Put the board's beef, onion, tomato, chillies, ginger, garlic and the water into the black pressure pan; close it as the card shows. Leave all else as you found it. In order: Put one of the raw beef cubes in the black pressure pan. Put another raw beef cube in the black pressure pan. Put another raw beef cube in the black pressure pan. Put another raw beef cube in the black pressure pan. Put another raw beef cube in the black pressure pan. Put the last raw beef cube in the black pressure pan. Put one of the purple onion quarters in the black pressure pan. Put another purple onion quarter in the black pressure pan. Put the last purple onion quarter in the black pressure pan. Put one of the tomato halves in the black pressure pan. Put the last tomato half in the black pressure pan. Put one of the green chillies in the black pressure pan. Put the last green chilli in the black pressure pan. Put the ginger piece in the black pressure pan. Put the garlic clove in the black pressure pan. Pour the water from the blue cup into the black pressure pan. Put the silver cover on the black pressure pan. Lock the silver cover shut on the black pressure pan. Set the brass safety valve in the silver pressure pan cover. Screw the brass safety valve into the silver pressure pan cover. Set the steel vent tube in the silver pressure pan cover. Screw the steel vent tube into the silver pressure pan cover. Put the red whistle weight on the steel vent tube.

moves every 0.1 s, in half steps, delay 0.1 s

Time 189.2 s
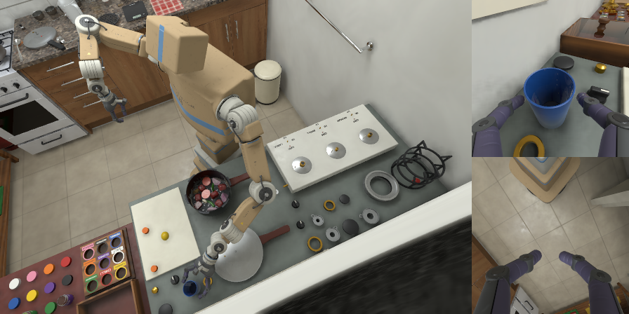C562 R331741435500600500485500401025t500479646i500520647e328654487 L429782240448551432421500561076t500547646i500454647e506731326

L514466522
L524446534
L530432540t500489500i500511500
L528426538500502500500t500497500i500505500
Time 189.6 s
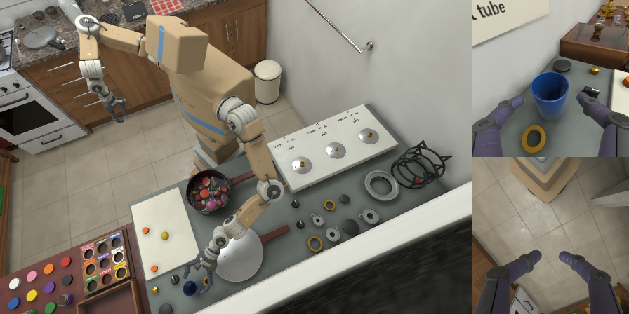C562 R331741435500600500485500401025t500479646i500520647e328654487 L433772246448551432420500561073t500545646i500456647e517726327

L518434534498510500500t500497500i500503500e546466500
L504456534498524500500t500495500i500505500e534470500
L494474536500534502500t500495500
L492482538500538502500t500495500
